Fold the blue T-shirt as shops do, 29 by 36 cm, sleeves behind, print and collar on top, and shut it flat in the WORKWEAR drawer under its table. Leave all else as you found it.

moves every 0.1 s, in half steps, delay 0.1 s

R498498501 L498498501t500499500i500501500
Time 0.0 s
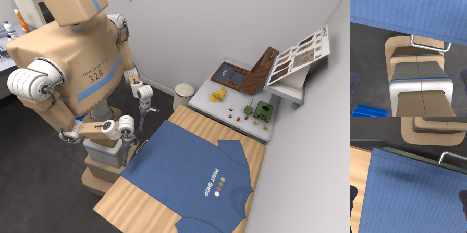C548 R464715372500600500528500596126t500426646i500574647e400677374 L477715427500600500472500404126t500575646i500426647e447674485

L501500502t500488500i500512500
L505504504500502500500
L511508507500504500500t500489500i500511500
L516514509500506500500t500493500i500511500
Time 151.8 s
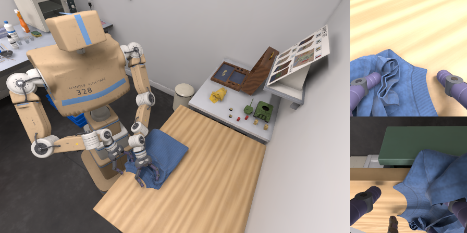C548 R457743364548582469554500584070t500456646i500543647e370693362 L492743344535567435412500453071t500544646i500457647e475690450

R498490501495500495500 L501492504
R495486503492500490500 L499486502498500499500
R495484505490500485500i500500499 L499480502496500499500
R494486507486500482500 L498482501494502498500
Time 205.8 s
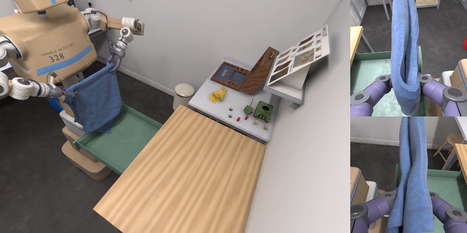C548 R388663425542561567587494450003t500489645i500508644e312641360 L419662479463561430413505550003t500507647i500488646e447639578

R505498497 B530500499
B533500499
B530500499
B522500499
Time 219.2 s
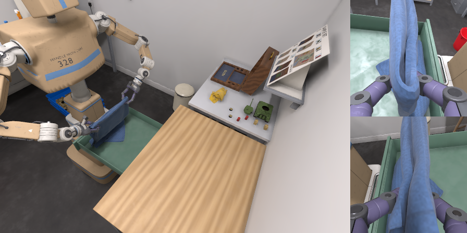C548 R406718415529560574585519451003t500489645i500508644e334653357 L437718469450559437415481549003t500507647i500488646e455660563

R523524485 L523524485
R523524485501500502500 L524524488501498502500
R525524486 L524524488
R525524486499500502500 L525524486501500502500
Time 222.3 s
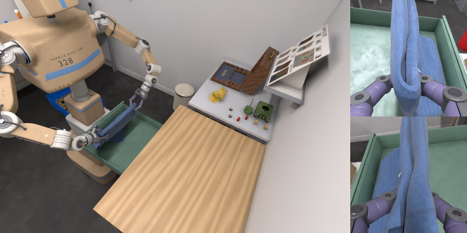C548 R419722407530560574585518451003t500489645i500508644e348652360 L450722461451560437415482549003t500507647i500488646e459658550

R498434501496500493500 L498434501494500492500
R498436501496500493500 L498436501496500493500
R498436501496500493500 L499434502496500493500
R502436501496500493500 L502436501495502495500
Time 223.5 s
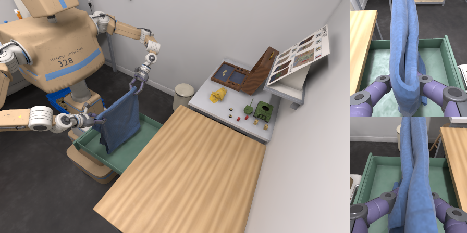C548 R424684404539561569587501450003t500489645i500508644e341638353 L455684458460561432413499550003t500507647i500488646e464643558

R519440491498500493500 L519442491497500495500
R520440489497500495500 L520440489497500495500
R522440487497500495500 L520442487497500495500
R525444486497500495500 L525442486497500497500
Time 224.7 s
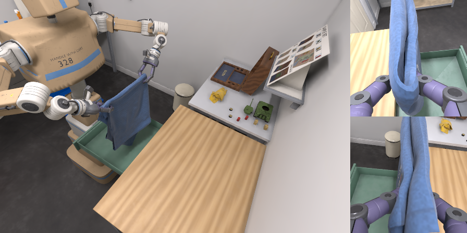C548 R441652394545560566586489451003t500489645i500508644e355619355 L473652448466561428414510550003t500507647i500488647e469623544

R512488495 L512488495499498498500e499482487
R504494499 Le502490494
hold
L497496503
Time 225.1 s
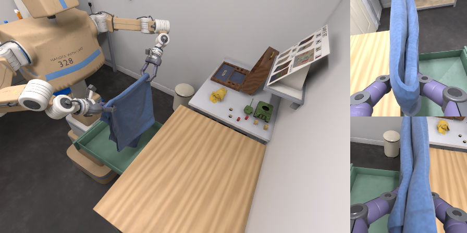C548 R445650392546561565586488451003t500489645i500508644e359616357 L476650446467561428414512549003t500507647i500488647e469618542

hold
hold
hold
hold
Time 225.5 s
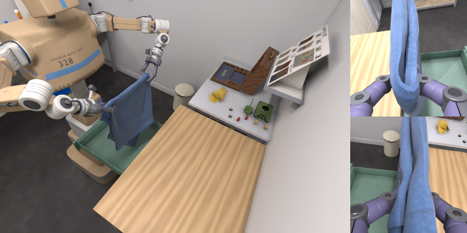C548 R445650392546561565586488451003t500489645i500508644e358616357 L476650446467561428414512549003t500507647i500488647e469618542

hold
hold
hold
hold
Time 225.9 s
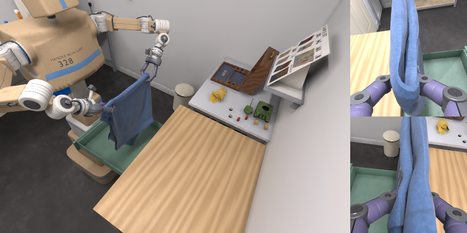C548 R445650392546561565586488450003t500489645i500508644e358616357 L476650446467561428414512549003t500507647i500488647e469618542

hold
hold
hold
hold
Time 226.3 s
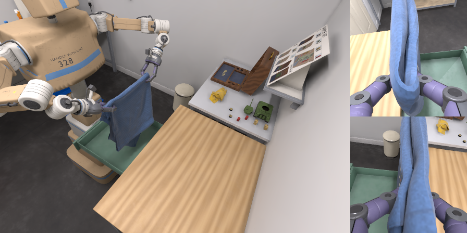C548 R445650392546561565586488450003t500489645i500508644e358616357 L476650446467561428414512549003t500507647i500488647e469618542

hold
hold
hold
hold
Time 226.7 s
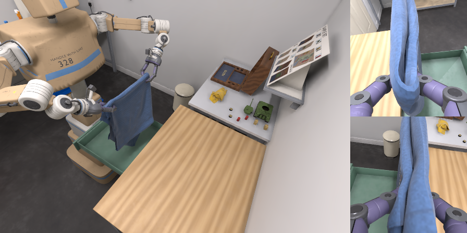C548 R445650392546561565586488450003t500489645i500508644e358616357 L476650446467561428414512549003t500507647i500488647e469618542

hold
hold
hold
hold
hold
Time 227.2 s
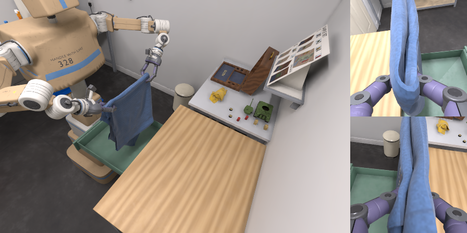C548 R445650392546561565586488450003t500489645i500508644e358616357 L476650446467561428414512549003t500507647i500488647e469618542

hold
hold
R490500506 L490502506
R483506510 L483508510
R475516516502500501500 L475516516499500502500
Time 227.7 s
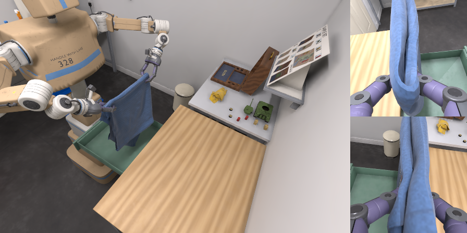C548 R444650393546561565586488450003t500489645i500508644e358616357 L475651447467561428414512549003t500507647i500488647e469618543

R468524520501500502500 L469522521501500502500
R467526522 L467526522
R468526520501500502500 L468526520
R466526520e474518491 L468528520501502502500
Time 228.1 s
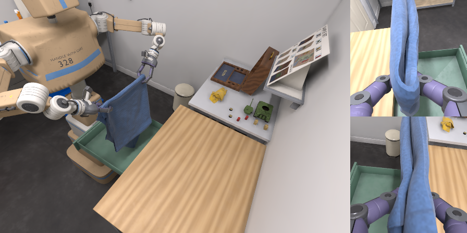C548 R438656396545561565586490450003t500489645i500508644e353622354 L469656450466561428414510549003t500507647i500488647e469624548

R468526520 L468528520
R468528520502500501500 L468526520499500502500
R468528520 L468528520499500502500
R468526518501500502500 L469526521501500502500
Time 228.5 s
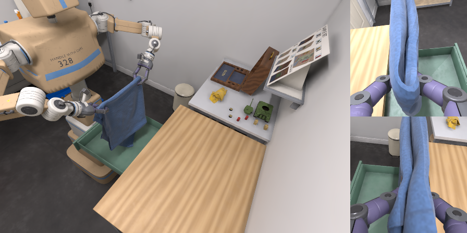C548 R431662400545561566586491450003t500489645i500508644e346626352 L463662454465561428414509549003t500507647i500488647e468629554

R468526518 L469526521
R468528518501500502500 L469528521501500502500
R468526520 L468526520
R468528520501500502500 L468528520501500502500
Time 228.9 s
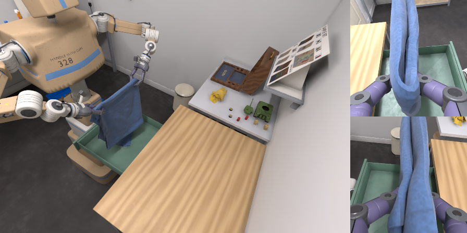C548 R425669404544561566586493450003t500489645i500508644e340631351 L456669457465561429413507549003t500507647i500488647e466634559

R468528520501498502500 L468526520501500502500
R468528518503498503500 L468528520501502504500
R468526518 L469528521
R468526518501500502500 L470528519501500502500
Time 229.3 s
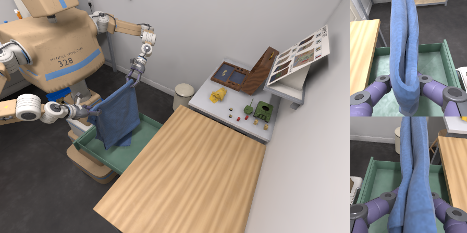C548 R419675407542561567587495450003t500489645i500508644e335634351 L450675461463561430414505550003t500507647i500488646e464638563

R468528520501500502500 L469528521
R468528520501500502500 L468528520501500502500
R468528520501500502500 L468528520501500502500
R470528519501500502500 L470528519501500502500
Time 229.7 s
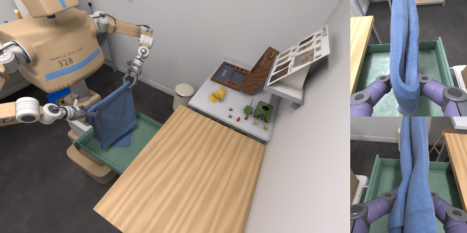C548 R412681411541561568587497450003t500489645i500508644e330637351 L443681465462561430413503550003t500507647i500488646e462642568

R471530517501500502500 L470528519501500502500
R470530519501500502500 L470530519501500502500
R468530518501500502500 L470530519501500502500
R470528519501500502500 L470530519501500502500
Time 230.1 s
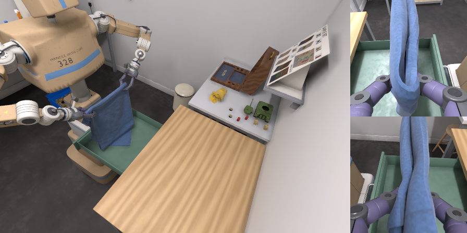C548 R406688415540561568587499450003t500489645i500508644e325639351 L437688468461561431413501550003t500507647i500488646e459645571

R471528517 L470528519501500502500
R471530517501500502500 L472530519501500502500
R471532517 L472530519
R471532517 L472532519501500502500
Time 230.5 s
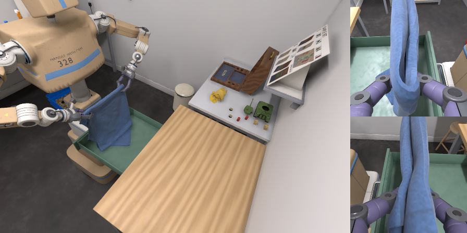C548 R400695418539561569587501450003t500489645i500508644e321642352 L431695472460561431413500550003t500507647i500488646e456648574

R471532517502500501500 L472532519
R471532517501500502500 L470532519501500502500
R472532517e493504502 L471532517
R472532517e491506504 L472534517
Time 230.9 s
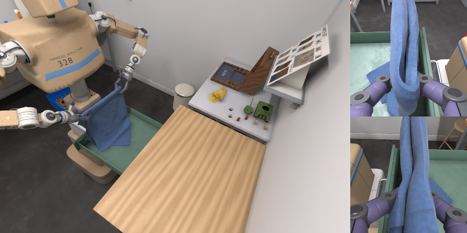C548 R394702421538561569587502450003t500489645i500508644e318644353 L426702475459561432413498550003t500507647i500488646e453651577

R473530515502500501500e490510506 L475532516501500502500
R475526514501500502500 L477526515
R480522511 L482520512
R487514509 L487514509
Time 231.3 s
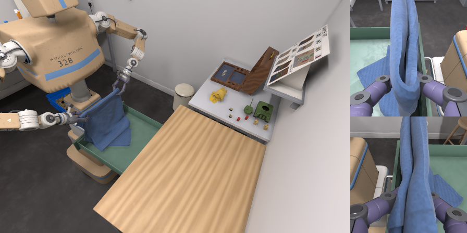C548 R389709424538561570587503450003t500489645i500508644e316645354 L421709478459561432413497550003t500507647i500488646e450654579

R490510506 L490510506e500498500
L495504505e502496499
hold
hold
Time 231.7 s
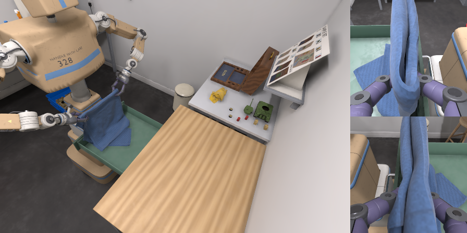C548 R388711425537561570587503450003t500489645i500508644e315646355 L419711479459561432413497550003t500507647i500488646e450655580

hold
hold
hold
R500498500
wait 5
R505496497501500502500 L505498497501500502500
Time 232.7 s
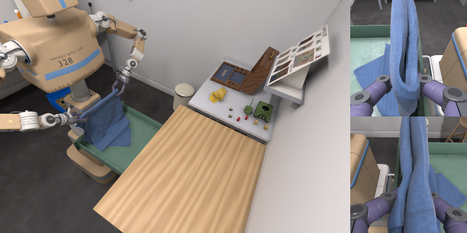C548 R388711425537561570587503450003t500489645i500508644e315647355 L419711479459561432413497550003t500507647i500488646e450655580

R512496493503500503500 L512498493503500505500
R522498487505500505500 L522498487505500505500
R528502483504502507500 L528500483504500507500
R532502480504500509500 L532502480504500507500
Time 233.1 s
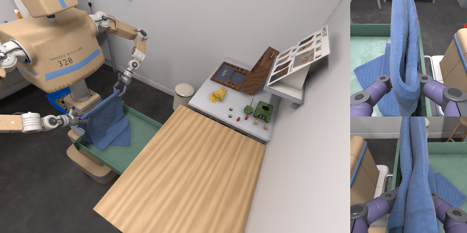C548 R392711423536560571587507450003t500489645i500508644e317647355 L423711477457561434414493550003t500507647i500488646e451655578

R532504480504500509500 L532502482504500507500
R532504482504500507500 L532504482504500507500
R530506481505500505500 L532506482504500507500
R529512483503500505500 L529512483505500505500
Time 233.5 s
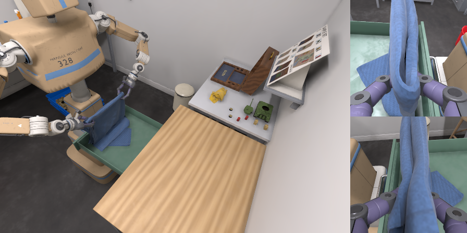C548 R399712419532560573586514451003t500489645i500508644e325649355 L430712473453560435414486550003t500507647i500488646e454656572

R527516485501502504500 L527516485503498503500
R525520486501502504500 L525520486503498503500
R523522485501500504500 L524524488503500503500
R523524485501500502500 L522524487503500503500
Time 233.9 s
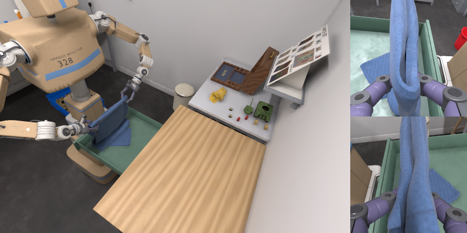C548 R405716415531560574585517451003t500489645i500508644e331651356 L436716469451560437415483549003t500507647i500488646e456657566

R523524485501500502500 L522524487501500502500
R522524487501500504500 L522524487501500502500
R522526487501500504500 L522526487501500502500
R522524487501502502500 L524526488503498503500
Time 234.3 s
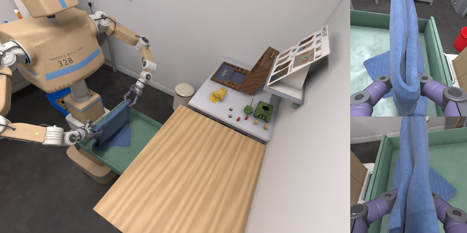C548 R410722412528560575585520452003t500489645i500508644e339654358 L441722466450560437415480549003t500507647i500488646e457659559

R523524485501502502500 L524524488
R522524487 L522522487501500502500
R522524487499500502500 L522524487
R520524487501500502500 L522524487501500502500
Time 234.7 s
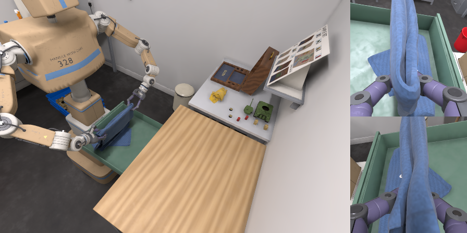C548 R415728409528559575584522451003t500489645i500508644e346656361 L446728463448559438416478549003t500507647i500488646e457660551

R520522487 L520524489
R517520490499500502500 L517520490502498501500
R514516494499500502500 L512516493502498501500
R509510496 L509510496
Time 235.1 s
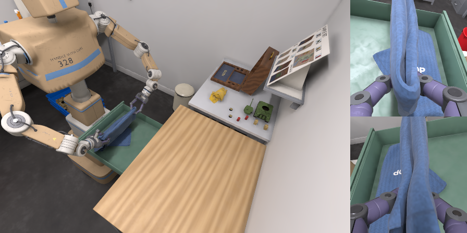C548 R420733407527559576584524452003t500489645i500508644e355657366 L451733461448559438416476548003t500507647i500488646e458660542

R505504497 L505504497
R501500498 L501502498
hold
hold
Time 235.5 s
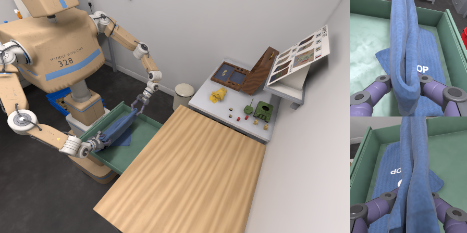C548 R421735406527559576584524452003t500489645i500508644e359657368 L452735460448559438416476548003t500507647i500488646e457660538

hold
L497496503
hold
R497496503
hold
R495496503
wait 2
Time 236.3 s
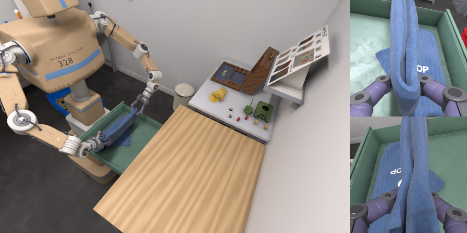C548 R421735406527559576584524452003t500489645i500508644e359657368 L452735460448559438416476548003t500507647i500488646e457660538

hold
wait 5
Re502502494 Le505502497
Re498506491 Le508506502
R498494501e496510491 Le509510506
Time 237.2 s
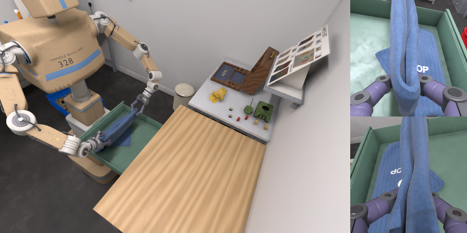C548 R421735406527559576584524452003t500489645i500508644e358657367 L452735460448559438416476548003t500507647i500488646e458660539

Re494512490 L499492502e509512506
Re495516488 Le508516508
Re493518488 Le508518508
Re493518488 L498496501499500502500e508520508
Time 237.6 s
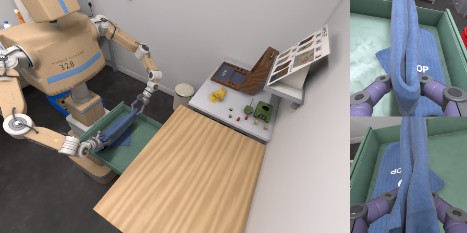C548 R421735406527559576584524451003t500489645i500508644e356660365 L452735460448559438416476548003t500507647i500488646e459663542

Re493520488 Le510522509
Re493522488 Le509524511
Re493524488 Le509526511
R497494503502500501500e493524488 Le508526508
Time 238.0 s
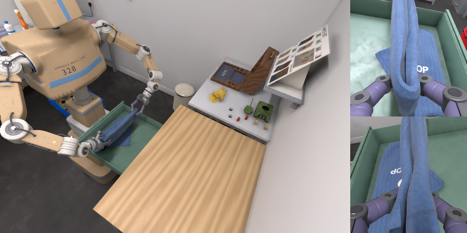C548 R421735406527559576584524452003t500489645i500508644e353664361 L452735460448559438416476548003t500507647i500488646e461668546

Re495526488 Le508526508
Re494526490 Le509526506
Re496526491 Le509526506
Re496524491 Le509526505
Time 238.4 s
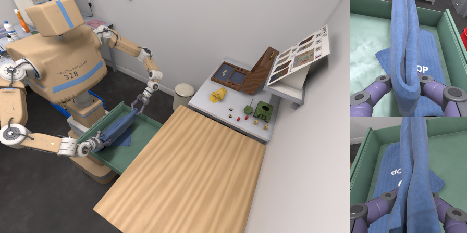C548 R421734406527559576584524451003t500489645i500508644e350670358 L452735460448559438416476548003t500507647i500488646e462674549

Re498524491 Le509526505
Re498524491 L498496501e510526503
Re498526491 Le510526503
Re500528492 Le510526503
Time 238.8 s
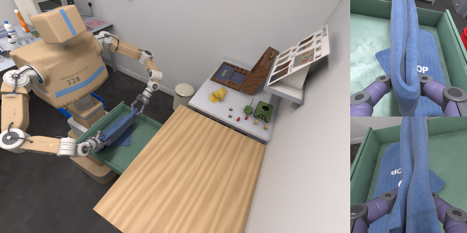C548 R421734406527559576584524451003t500489645i500508644e348675356 L452734460448559438416476548003t500507647i500488646e464680551

Re500528492 Le508528500
Re500526492 Le508528500
Re502526492 Le508526500
R498498501e504526495 Le509526498
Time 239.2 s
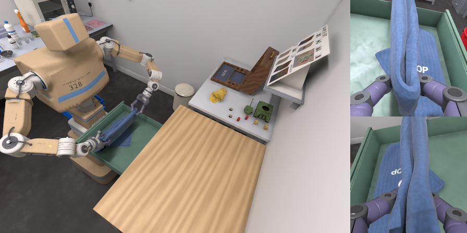C548 R421734406527559576584524451003t500489645i500508644e347681354 L452735460448559438416476548003t500507647i500488646e465685553

Re504524495 Le509524498
Re504524495 Le509524496
R499498502e504524495 L499498502e509524496
Re505522495 Le507520496
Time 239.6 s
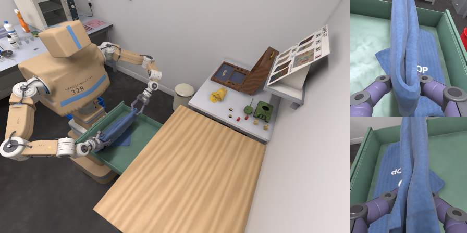C548 R421734406527559576584524452003t500489645i500508644e346686353 L452734460448559438416476548003t500507647i500488646e467691554

Re505518497 Le507516496
Re505514497 L498498501e505512495
R498498501 Le504512495
hold
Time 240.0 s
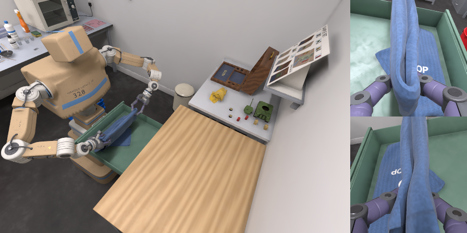C548 R421734406527559576584524452003t500489645i500508644e346690351 L452735460448559438416475548003t500507647i500488646e468695554

Re504504499 Le502504494
hold
hold
hold
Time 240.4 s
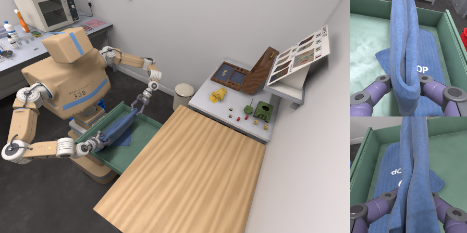C548 R421735406527559576584524452003t500489645i500508644e346691351 L452735460448559438416475548003t500507647i500488646e468696554

hold
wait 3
R502502499 L502504501502500501500
R505508495501500502500 L505508497503500503500
R510516492502500507500 L512514495503500505500
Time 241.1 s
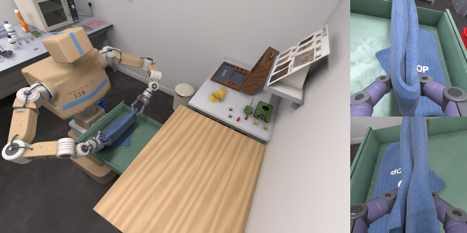C548 R421735406527559576584525452003t500489645i500508644e347691351 L452735460447559439416475548003t500507647i500488646e468696554

R515520492504500507500 L517520492504500507500
R520522489504500507500 L517524490504500507500
R518522488504500507500 L517522490504500507500
R517522490504502509500 L517522490506500508500
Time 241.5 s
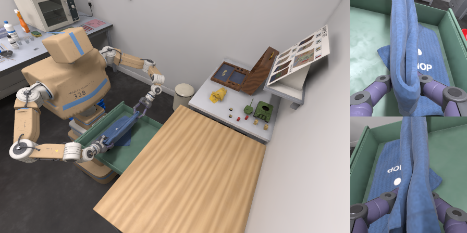C548 R425740403523558578583531453003t500489645i500508644e352691353 L456740458444558441418469548003t500507647i500488646e469696549

R517522490504502509500 L517522490506500508500
R518522488504500509500 L517522490506500508500
R520524489504500509500 L517522490506500508500
R519524491506500510500e556482530 L518522488506500508500e498478446
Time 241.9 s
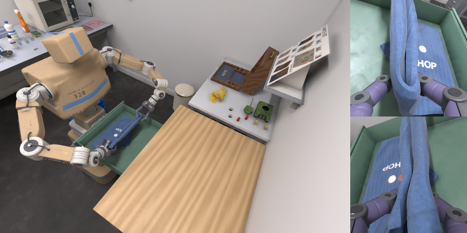C548 R429745401519557580580538454003t500489645i500508644e361691357 L460745456440556443420462547003t500507647i500488646e469695540

R517522492506500508500e559484533 L517522490506498508500
R515522490504502507500e566492541 L519524491506498508500
R517522490504502509500e571496552 L517524490506500510500
R519524491504502509500e567502558 L518524488506500508500
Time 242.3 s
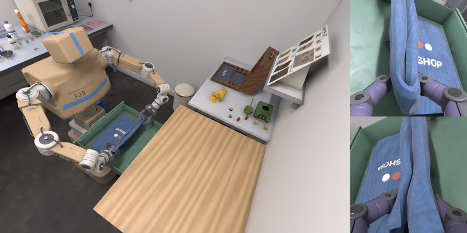C548 R433751399516554582578545455003t500489645i500508644e372688363 L464751453437554445423455545003t500507647i500488646e469691529

R518522488504502509500e556512555 L518522488506498508500
R517522490504500507500e542528553 L517522490504498507500
R515520492504500507500 L517520492505498505500
R512518493 L512518495505498505500
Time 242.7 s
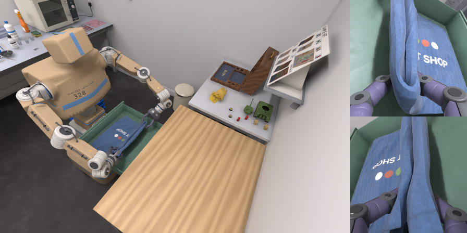C548 R438756396513553584575550457003t500489645i500508644e384690374 L469756450434552447425449543003t500507647i500488646e464691513

R507514496503502505500 L507514498503500505500
R502510499503502505500 L504510499
R498504499 L500506500501500502500
R498500501
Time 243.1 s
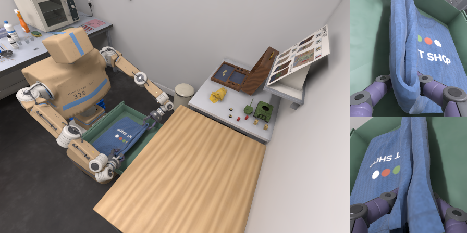C548 R440759395511552585573554458003t500489645i500508644e386698381 L472759449432552448427446543003t500507647i500488646e460698508

R495498503500500500500
hold
L495494505500498500500
hold
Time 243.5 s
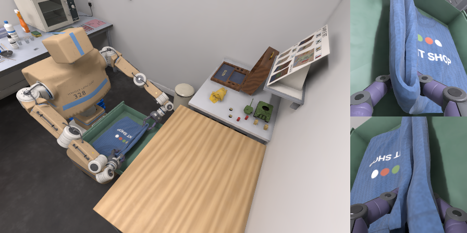C548 R441760394510552585573554458003t500489645i500508644e386700381 L472760449431551448428446542003t500507647i500488646e459699508

hold
hold
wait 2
L495496505
hold
